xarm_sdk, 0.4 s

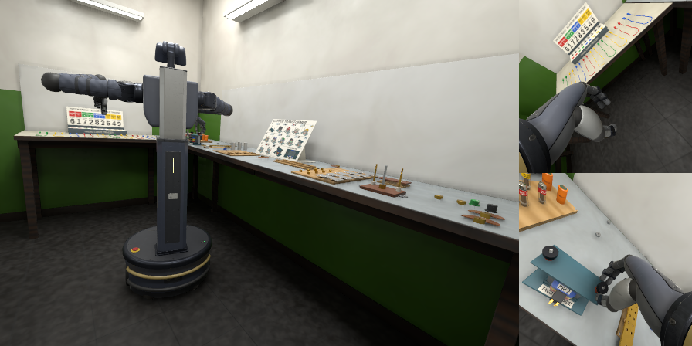R 574 -275 930, 1 -1 -100, 41 -91 1, 26, tips 15 26 125, 24 67 125, 5 66 125, -10 43 56, -22 42 51. L 452 394 1027, 0 0 -100, -99 -14 0, 42, tips 15 -18 125, 24 -75 125, 6 -76 125, -10 -40 66, -21 -39 59. Base. Camera -1510 121 1025, 89 -42 -19, -41 -91 8
right.set_servo_cartesian([574.2, -275.1, 929.9, 179.5, -0.2, 24.0])
right.set_gripper_position(228)
right.move_thumb(15.0, 25.6, 124.7)
right.move_index(23.7, 66.8, 124.5)
right.move_middle(5.5, 66.0, 124.9)
right.move_ring(-10.0, 43.2, 55.8)
right.move_little(-21.7, 41.8, 50.7)
left.set_servo_cartesian([452.1, 393.6, 1027.0, 180.0, 0.0, -81.7])
left.set_gripper_position(375)
left.move_thumb(15.5, -18.1, 124.5)
left.move_index(23.6, -75.0, 125.3)
left.move_middle(6.3, -75.8, 125.3)
left.move_ring(-9.8, -40.4, 65.9)
left.move_little(-21.5, -38.8, 59.5)
base.move(0.0, 0.0, 0.0)

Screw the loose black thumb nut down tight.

right.set_servo_cartesian([574.5, -275.6, 929.2, 179.6, -0.2, 54.6])
right.set_gripper_position(233)
right.move_thumb(15.5, 25.5, 124.7)
right.move_index(23.6, 67.0, 124.6)
right.move_middle(5.5, 66.7, 125.0)
right.move_ring(-10.0, 41.2, 57.8)
right.move_little(-21.7, 40.8, 51.7)
left.set_servo_cartesian([451.9, 393.5, 1027.0, 180.0, 0.0, -81.7])
left.set_gripper_position(374)
left.move_thumb(15.9, -18.2, 124.7)
left.move_index(23.6, -75.1, 125.3)
left.move_middle(6.4, -75.9, 125.3)
left.move_little(-21.3, -38.7, 59.6)
base.move(-0.1, 0.0, 0.0)
